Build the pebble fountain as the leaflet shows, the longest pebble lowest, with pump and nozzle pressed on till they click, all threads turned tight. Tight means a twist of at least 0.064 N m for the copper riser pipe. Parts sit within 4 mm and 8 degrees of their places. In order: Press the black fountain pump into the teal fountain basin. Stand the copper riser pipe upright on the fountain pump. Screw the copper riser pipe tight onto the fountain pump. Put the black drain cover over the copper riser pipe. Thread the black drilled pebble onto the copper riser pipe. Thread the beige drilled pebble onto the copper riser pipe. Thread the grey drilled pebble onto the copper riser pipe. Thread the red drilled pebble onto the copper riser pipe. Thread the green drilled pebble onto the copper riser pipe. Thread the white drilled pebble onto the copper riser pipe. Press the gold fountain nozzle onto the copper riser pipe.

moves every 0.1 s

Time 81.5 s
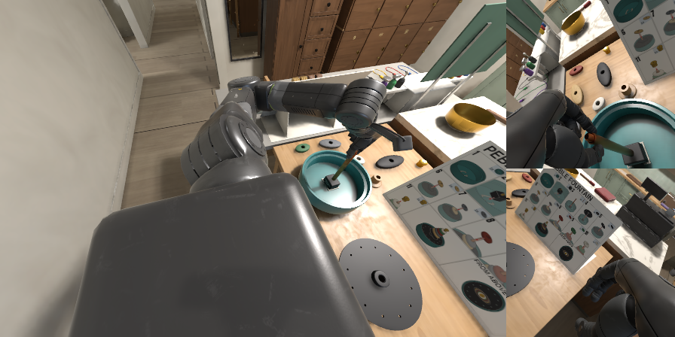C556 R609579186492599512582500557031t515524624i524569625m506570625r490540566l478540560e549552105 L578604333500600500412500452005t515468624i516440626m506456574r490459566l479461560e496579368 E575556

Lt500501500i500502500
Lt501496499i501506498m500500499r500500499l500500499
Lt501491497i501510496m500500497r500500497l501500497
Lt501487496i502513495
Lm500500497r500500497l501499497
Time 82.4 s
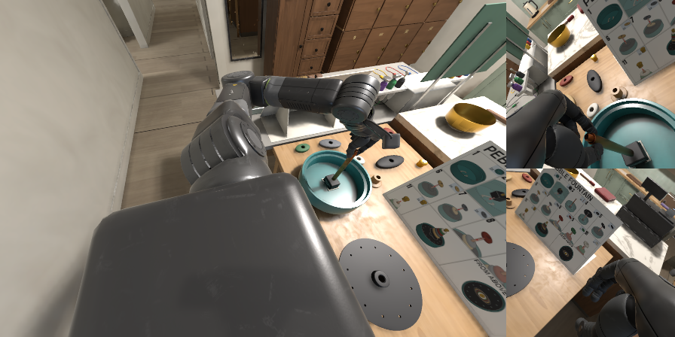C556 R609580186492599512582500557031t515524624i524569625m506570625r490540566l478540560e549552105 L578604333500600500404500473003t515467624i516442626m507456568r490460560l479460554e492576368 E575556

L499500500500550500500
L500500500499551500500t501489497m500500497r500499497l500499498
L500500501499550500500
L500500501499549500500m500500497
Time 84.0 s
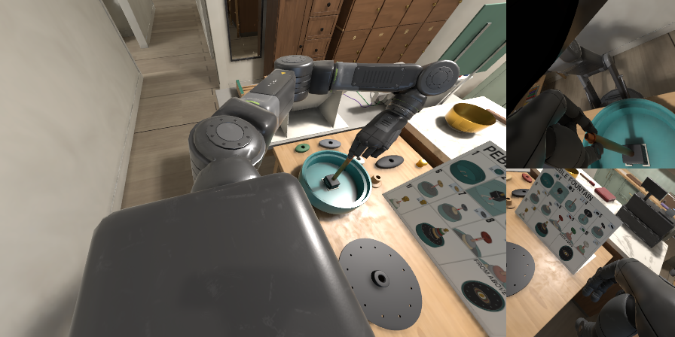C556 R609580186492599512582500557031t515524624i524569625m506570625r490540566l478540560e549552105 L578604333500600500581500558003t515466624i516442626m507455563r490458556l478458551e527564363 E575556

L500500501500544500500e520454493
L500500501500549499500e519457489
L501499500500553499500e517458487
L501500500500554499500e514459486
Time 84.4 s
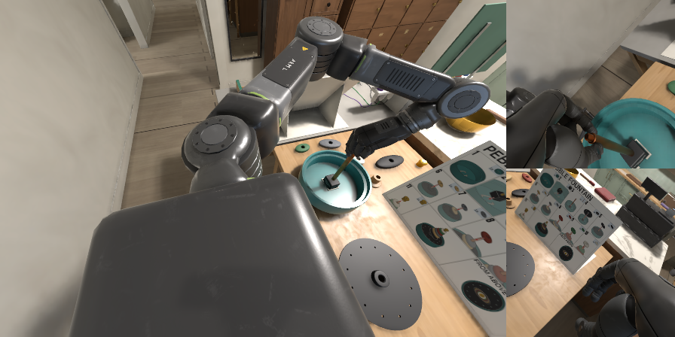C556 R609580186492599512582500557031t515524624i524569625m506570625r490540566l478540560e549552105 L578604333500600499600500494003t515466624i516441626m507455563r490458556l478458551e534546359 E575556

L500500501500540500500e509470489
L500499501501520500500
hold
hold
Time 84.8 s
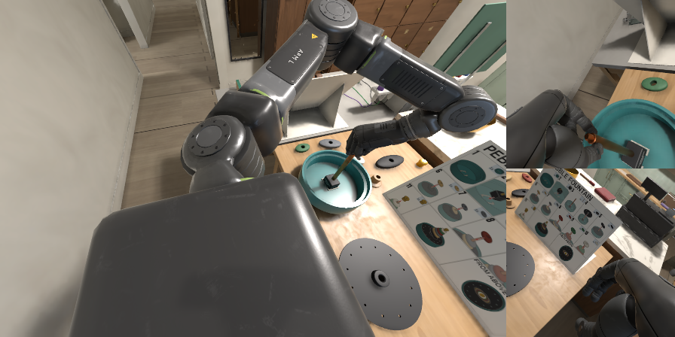C556 R609579186492599512582500557031t515524624i524569625m506570625r490540566l478540560e549552105 L578604333499600500595501467003t515466624i516442626m507455563r490458556l478458551e537538357 E575556

L501501501t501493498i502509497
L501502500t500498499i500502499
Lt500501500i500499500
L500502501500496499500t501502500i500499500
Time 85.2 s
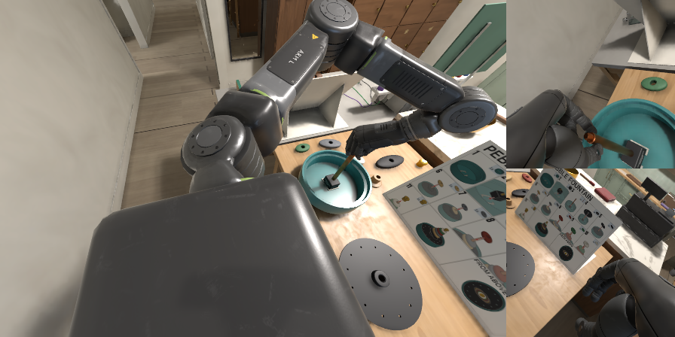C556 R609579186492599512582500557031t515524624i524569625m506570625r490540566l478540560e549552105 L578604333499600500595501467005t514467624i515440626m507455563r490458556l478458551e537538357 E575556

L500502501500477499500t501503500i500499500
L500501501499456499500t500503500i499498500e494503505
L500500501499445500500t500505500i499494499m500500502r500501502l500501501
L499499501500442500500t500502500i499494499m500501506l500501504
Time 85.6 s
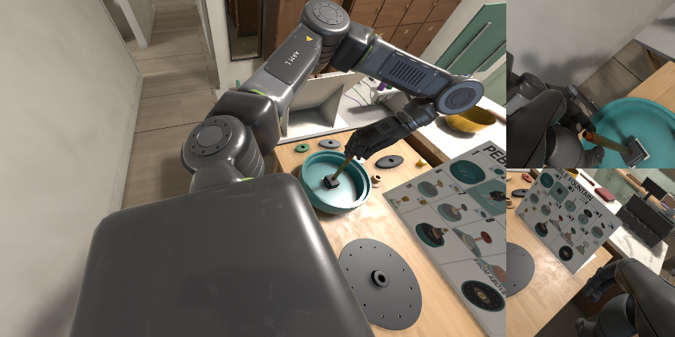C556 R609580186492599512582500557031t515524624i524569625m506570625r490540566l478540560e548552105 L578605333500600500596500528011t515471624i515435626m507455564r490459557l478459552e534540358 E575556

L498500500500442500500t500501500i500496499m500501504r500501506l500501503e474507516
L498499500500442499500i500499500m500501507r500501504l501501505
L499499500500442499500i500502500e461503518
L499499500499442499500m499500505r500500502l500500503
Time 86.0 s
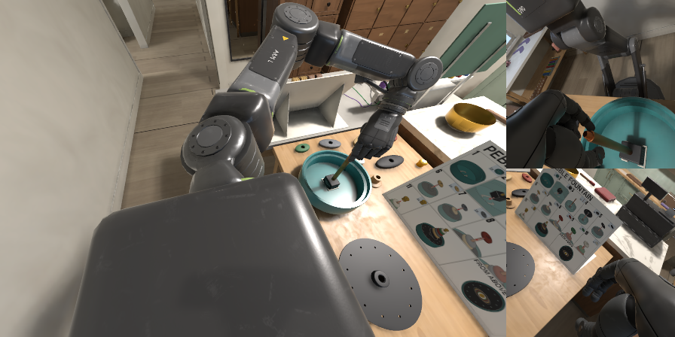C556 R609580186492599512582500557031t515524624i524569625m506570625r490540566l478540560e549552105 L578605333500600501545499589012t515472624i515433625m507456572r490460562l478460557e522542365 E575556

L499499500499442499500r500500502l500500502
L498499501500441499500m500500502r500500502e446505514
L498499500500442499500r500500502
L499499499500443499500m500500501r500500502l501500501
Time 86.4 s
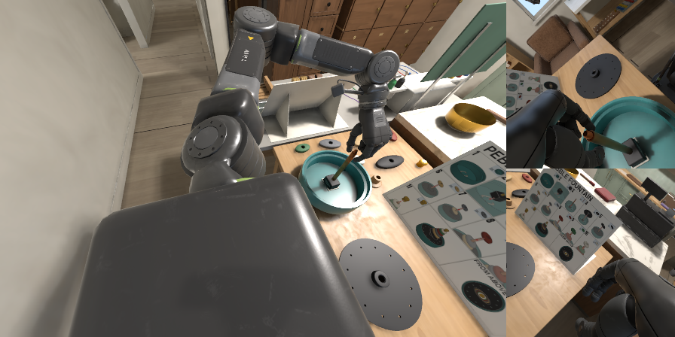C556 R609580186492599512582500557031t515524624i524569625m506570625r490540566l478540560e549552105 L578605333499600501465499594011t515472624i515434625m507457574r490460565l478460559e501544370 E575556

L499499499500447499500
L500498499500452499500l501501501
L500499499500455499500
L500500499500457499500
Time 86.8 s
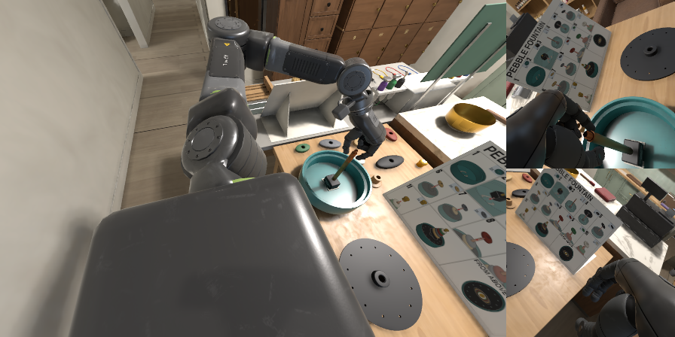C556 R609579186492599512582500557031t515524624i524569625m506570625r490540566l478540560e549552105 L578605333499600501418499557011t515472624i515434625m506457574r490460566l479461560e487548371 E575556

L500499499500458499500
L500499499500458500500
L501499500500457500500
L502499500500457500500
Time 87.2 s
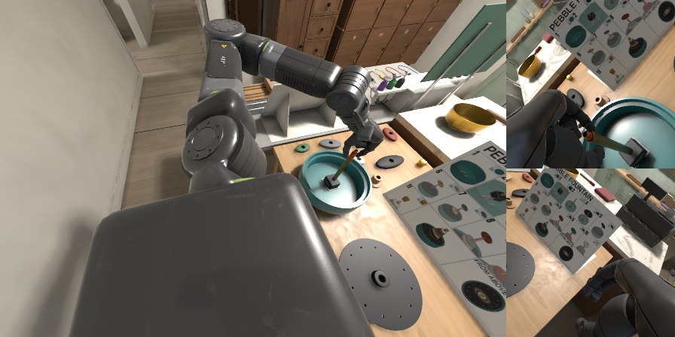C556 R609579186492599512582500557031t515524624i524569625m506570625r490540566l478540560e549552105 L578605333499600500400499495011t515472624i515434625m506457574r490460566l479461560e485549371 E575556

L502499500500453500500
L501499500500449500500
L501500500501445500500
L501500500501443500500
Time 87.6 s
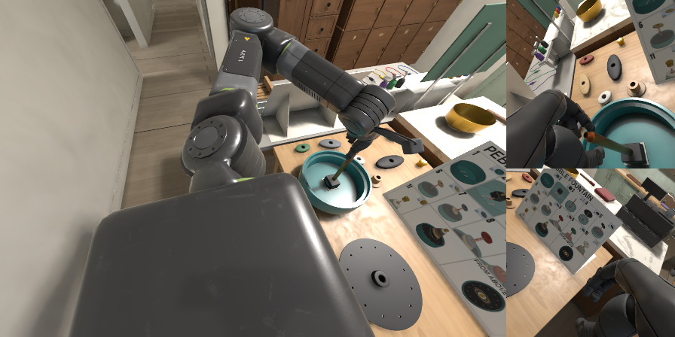C556 R609579186492599512582500557031t515524624i524569625m506570625r490540566l478540560e549552105 L578605333500600499429500430011t515472624i515434625m506457574r490460566l479461560e500545371 E575556

L502500500501441500500
L501500500500441501500
L500500500500441502500e555485477
L499500500500442502500e546473474
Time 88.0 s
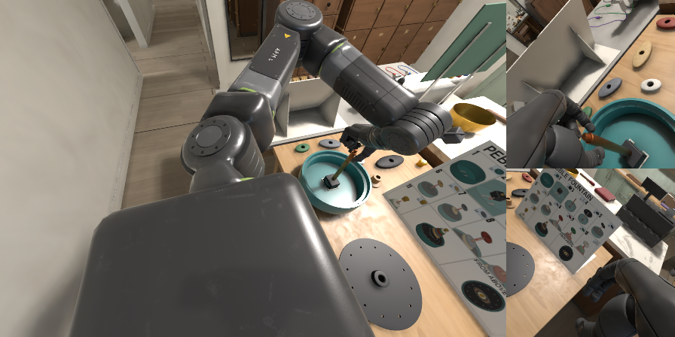C556 R609580186492599512582500557031t515524624i524569625m506570625r490540566l478540560e549552105 L578605333501600499502499400011t515472624i515434625m506457574r490460566l479461560e523541364 E575556

L499498500501450501500e534472476
L499498500500459501500e523481482
L499499501500467501500
L499500501500470501500e513480485
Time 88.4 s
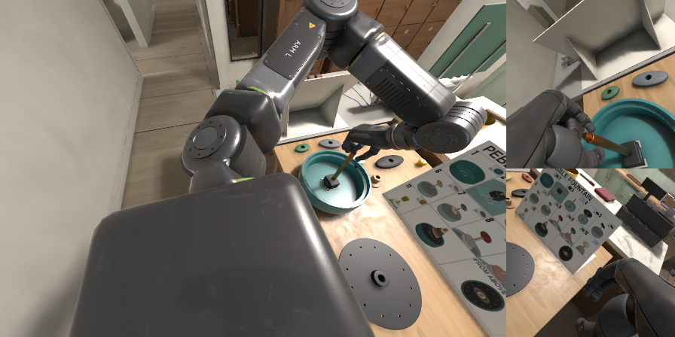C556 R609580186492599512582500557031t515524624i524569625m506570625r490540566l478540560e549552105 L578605333501600500551500414011t515472624i515434625m506457574r490460566l479461560e534533357 E575556

L499500501500480501500e509476485
L500498501500491500500
hold
hold
hold
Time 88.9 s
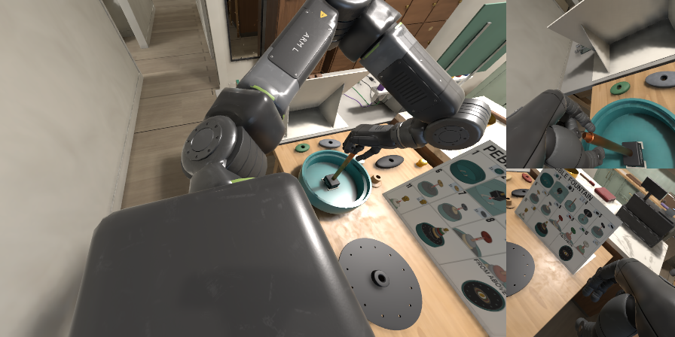C556 R609579186492599512582500557031t515524624i524569625m506570625r490540566l478540560e549552105 L578605333500600500566500425011t515472624i515434625m506457574r490460566l479461560e536527353 E575556

hold
hold
hold
L498499500
R499499501
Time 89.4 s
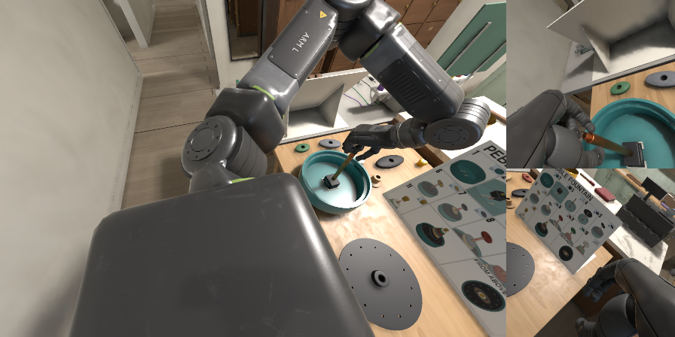C556 R609579186492599512582500557031t515524624i524569625m506570625r490540566l478540560e549552105 L578605333500600500566500425011t515472624i515434625m506457574r490460566l479461560e536527353 E575556

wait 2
L500500501
Lt500497500i500504500
Lt500496500i500505500
Li501505500
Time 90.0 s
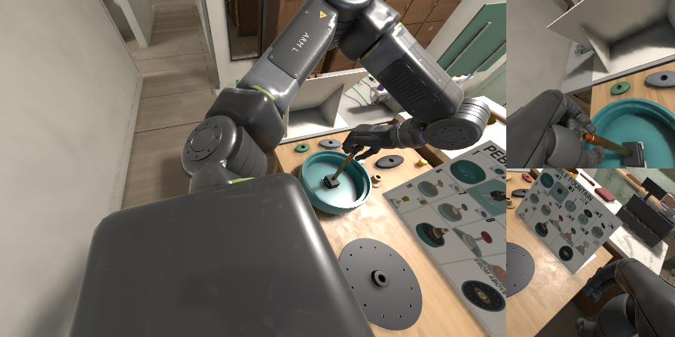C556 R609579186492599512582500557031t515524624i524569625m506570625r490540566l478540560e549552105 L578605333500600500566500425009t515470624i515436625m506457574r490460566l479461560e536527353 E575556

Lt500497500i501505500
Lt500497500i501505500
Lt500497500i500501500
Li500504499
Lt501493498i501509497m500500498r500500498l500499498
Lt501489496i502513495m500500497r500500497l501500497
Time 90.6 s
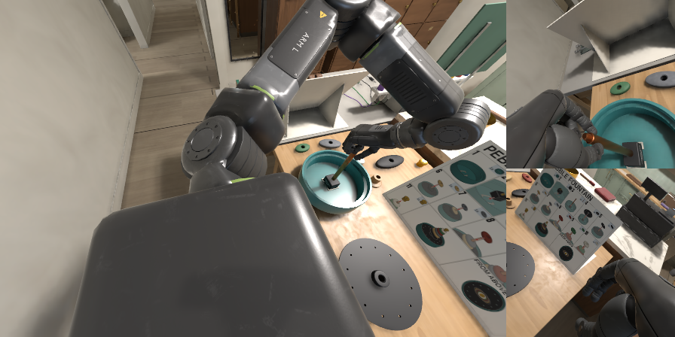C556 R609579186492599512582500557031t515524624i524569625m506570625r490540566l478540560e549552105 L578605333500600500566500425003t515467624i516441626m506456573r490460565l479461559e536527353 E575556

Lt501489496i502513495m500500497
L499499500500503500500t501488496i502514495m500500497r500500497l501500497
L500499500500510500500i502513496m500500497r500500497
L500500500500522500500m500500497l500500498e494495502
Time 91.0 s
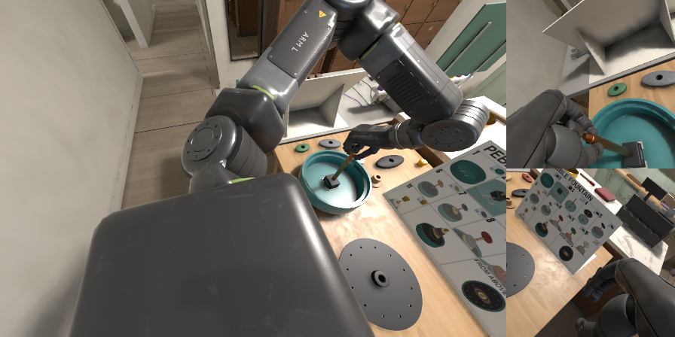C556 R609579186492599512582500557031t515524624i524569625m506570625r490540566l478540560e549552105 L578605333500600500561501421003t515466624i516442625m506456570r490460561l479461556e536527353 E575556

L499500500499538500500m500500497r500500497l500500498
L499500500499550500500
L499500500500556500500m500500497r500499497l500499498e468506521
L499500500500557499500e459518527
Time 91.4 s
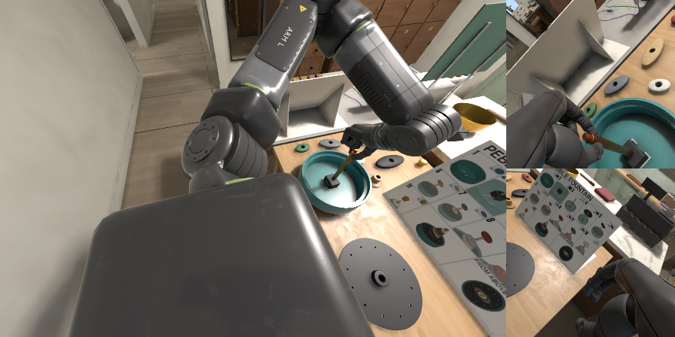C556 R609579186492599512582500557031t515524624i524569625m506570625r490540566l478540560e549552105 L578605333499600500502500400003t515466624i516442626m506456567r490460559l479460553e527526358 E575556

L499500500499557499500e448530531
L499500500499556500500m500500497r500499499l500499499e441537529
L499500500500557500500
L499500501500555499500
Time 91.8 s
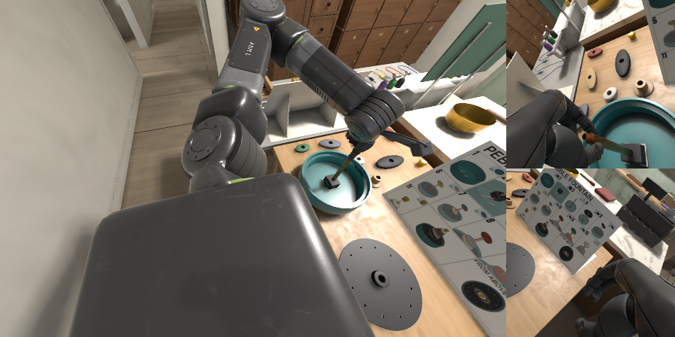C556 R609580186492599512582500557031t515524624i524569625m506570625r490540566l478540560e549552105 L578605333499600500430499429003t515466624i516442626m506456564r490459557l478459552e505539369 E575556

L499500501500552499500m500499499r499499499l500499499
L499500501500549499500
L499500501499546500500
L499500501499543500500r500498499
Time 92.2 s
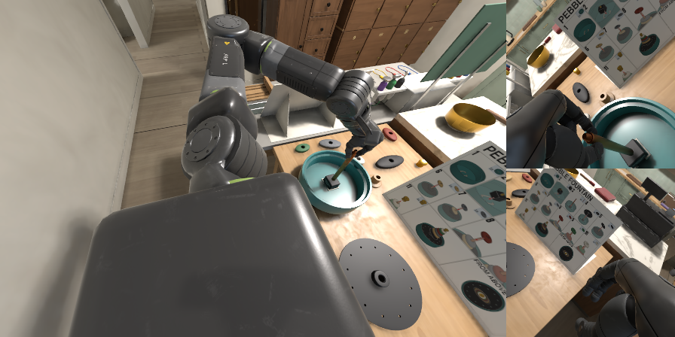C556 R609580186492599512582500557031t515524624i524569625m506570625r490540566l478540560e549552105 L578605333499600501400499499003t516466624i516441626m507455563r490458556l478458551e486548371 E575556

L499500501499541500500
L500500501499540500500
L500500501499540500500
L500500502499541500500
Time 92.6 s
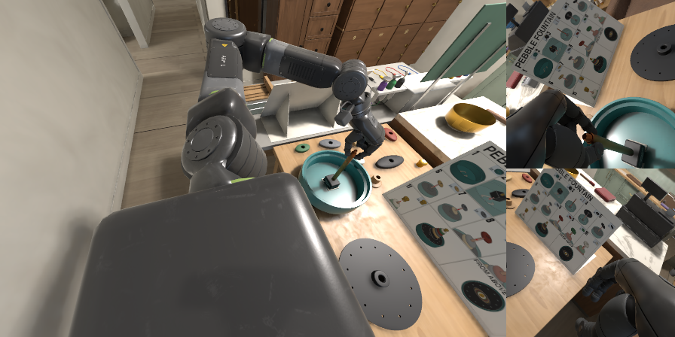C556 R609580186492599512582500557031t515524624i524569625m506570625r490540566l478540560e549552105 L578605333500600501415500553003t516466624i516441626m507455563r490457555l478458551e485549371 E575556

L500500502499543501500e523499501
L500500501499546501500
L500500501499551501500t499489497i503514495
L500499501499554501500
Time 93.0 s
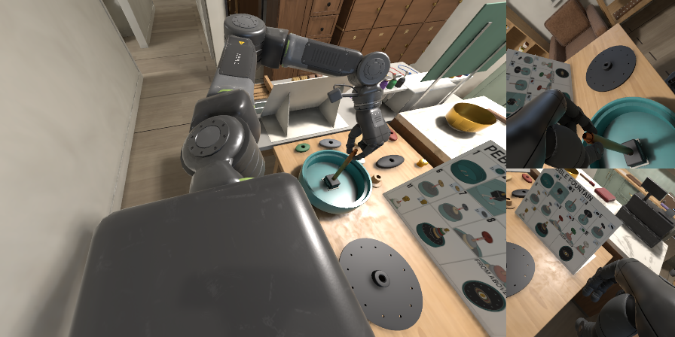C556 R609579186492599512582500557031t515524624i524569625m506570625r490540566l478540560e549552105 L578605333501600501458499591003t516466624i516441626m507455563r490457555l478458551e496547371 E575556

L500500501499557501500
L500500501500557501500e553494489
L500499501500558501500
L500499501500557501500e549492483
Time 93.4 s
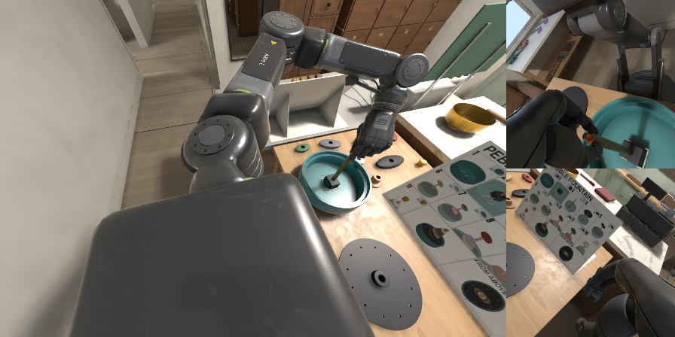C556 R609579186492599512582500557031t515524624i524569625m506570625r490540566l478540560e549552105 L578605333501600500536499593003t515466624i517441626m507455563r490457555l478458551e516546368 E575556

L500499501500556501500
L500499501501557501500e539491481
L500499500501557501500
L500499500501557501500
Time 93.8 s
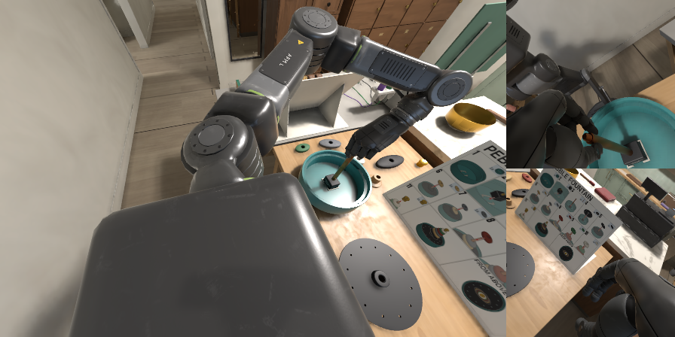C556 R609579186492599512582500557031t515524624i524569625m506570625r490540566l478540560e549552105 L578605333501600500592499539003t514466624i517442626m507455563r490457555l478458551e531543361 E575556

L500499500500557501500t502488496i501514495e521486485
L500499500500555501500e515481487
L500499500501537501500
hold
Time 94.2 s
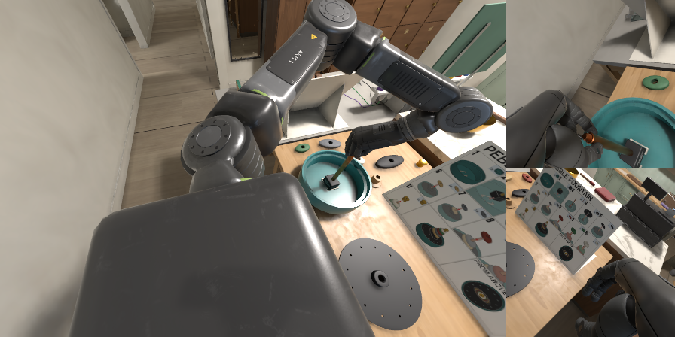C556 R609580186492599512582500557031t515524624i524569625m506570625r490540566l478540560e549552105 L578605333500600500595500470003t515466624i516442626m507455563r490457555l478458551e536538357 E575556

hold
L500499501500500500500
hold
hold
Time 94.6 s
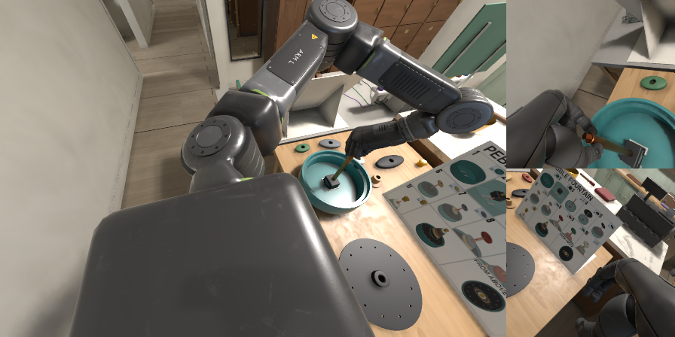C556 R609580186492599512582500557031t515524624i524569625m506570625r490540566l478540560e549552105 L578605333500600500595500468003t515466624i516442626m507455563r490457555l478458551e537538356 E575556

L500498500t501493498i501508497
Lt500499500i500501500
Lt500501500i500499500
L499498500500496500500t500502500i500499500
L499498500500478500500t500502500i500499500
L499499500499458500500t500503500i500498500e494505505
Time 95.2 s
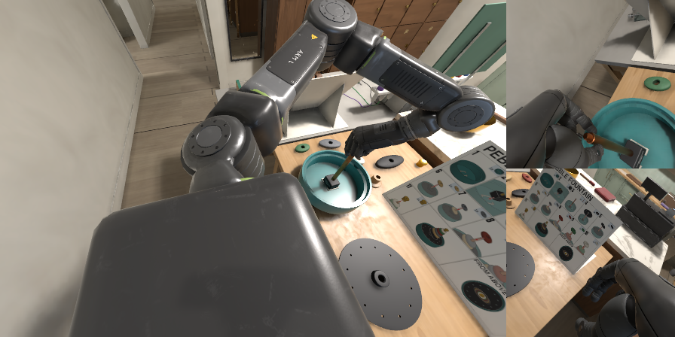C556 R609580186492599512582500557031t515524624i524569625m506570625r490540566l478540560e549552105 L578605333500600500598500479006t515468624i516439626m507455563r490457555l478458551e536539357 E575556

L499500501499447500500t500504500i499494499m500500502r500501502l500501501
L499500501500445500500t500503500m500501507r500502506l501502505e482505512
L499499501500444500500i499497499m500501505r500502504l500501503
L499499501500443500500m500501507r500503504l501501505e468504517
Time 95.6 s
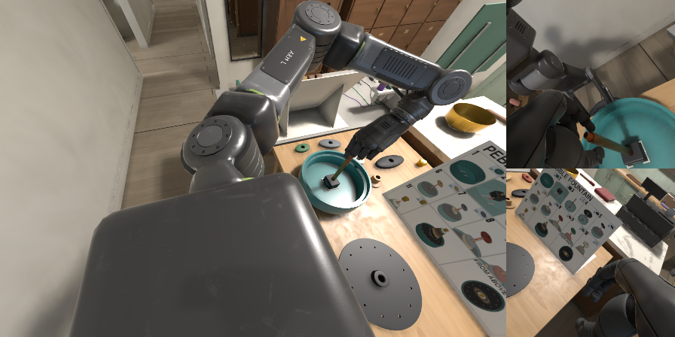C556 R609580186492599512582500557031t515524624i524569625m506570625r490540566l478540560e549552105 L578605333500600500590500544012t515472624i515434625m507456567r490458559l478460554e530541361 E575556

L498500501499444500500i500501500m500501505r500502504l501501504
L498499500500444499500m500500505e456505518
L499499500500444499500l500501502
L499499500500444499500r500500502l500500502e449504514
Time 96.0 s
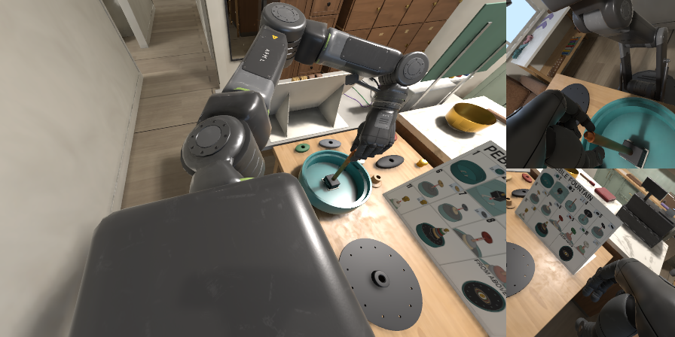C556 R609579186492599512582500557031t515524624i524569625m506570625r490540566l478540560e549552105 L578605333500600501522499598012t515472624i515434625m507456573r490461564l479461558e513543368 E575556

L499499500499444499500l500500501
L499499500500445499500
L499500500500447499500r500499501
L499499499500451499500
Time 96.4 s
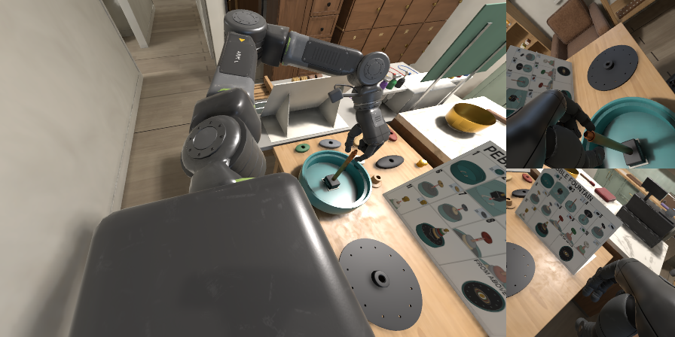C556 R609580186492599512582500557031t515524624i524569625m506570625r490540566l478540560e549552105 L578605334499600500455499589012t515472624i515434625m507456574r490461565l478461560e494546371 E575556

L500499499499454499500
L500499499500458499500
L500499499500460500500
L500500499500460500500
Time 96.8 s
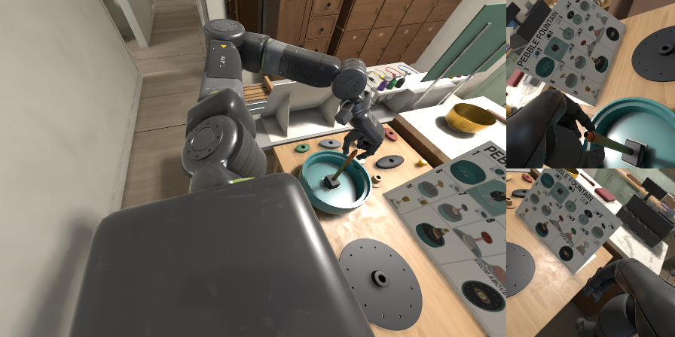C556 R609579186492599512582500557031t515524624i524569625m506570625r490540566l478540560e549552105 L578605333500600500411500546012t515472624i515434625m507456574r490460566l478461560e484550371 E575556

L501500499500459500500
L501499500500457500500
L501499500500455500500e521498502
L501499500500452500500
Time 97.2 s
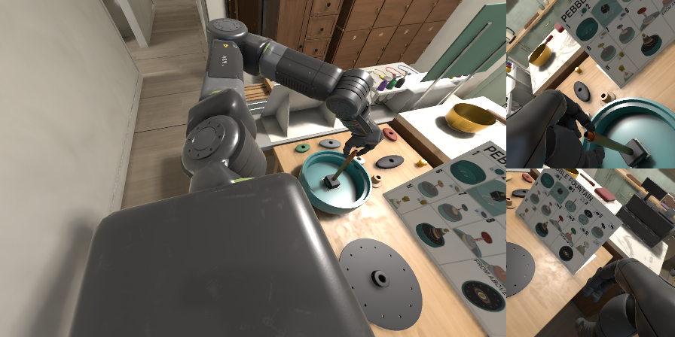C556 R609579186492599512582500557031t515524624i524569625m506570625r490540566l478540560e549552105 L578605333500600500402500481012t515472624i515434625m507456574r490460566l478461560e487549371 E575556

L501500500500449500500
L502499501500445500500e558483494
L502500500500444501500e565480488
L501500500501443501500
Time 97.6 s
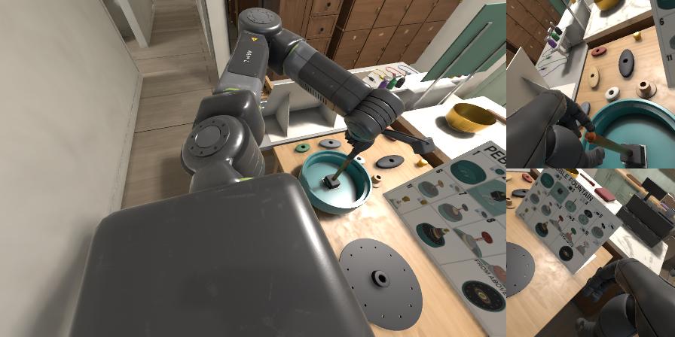C556 R609579186492599512582500557031t515524624i524569625m506570625r490540566l478540560e549552105 L578605333501600499433500426012t515472624i515434625m507456574r490460566l478461560e508544369 E575556

L500500500501443501500e559487480
L500500500500444502500e551481477
L500499501500444502500e543474475
L499498501500445502500e535473475
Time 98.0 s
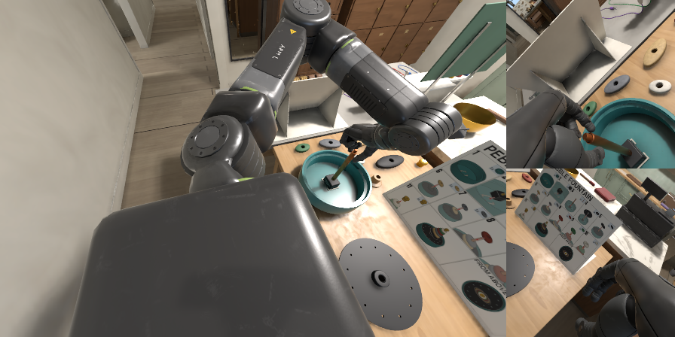C556 R609579186492599512582500557031t515524624i524569625m506570625r490540566l478540560e549552105 L578605333501600499505499400012t515472624i515434625m507456574r490460566l478461560e528536361 E575556

L499498500500460501500
L499499500500482501500e509491492
hold
L499499501
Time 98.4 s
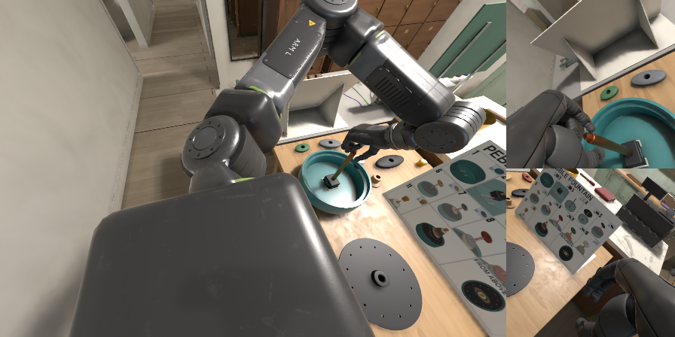C556 R609580186492599512582500557031t515524624i524569625m506570625r490540566l478540560e549552105 L578605333500600500549500413012t515472624i515434625m507456574r490460566l478461560e533532357 E575556

hold
Lt500496500i500504500
hold
Lt500496500i500504500
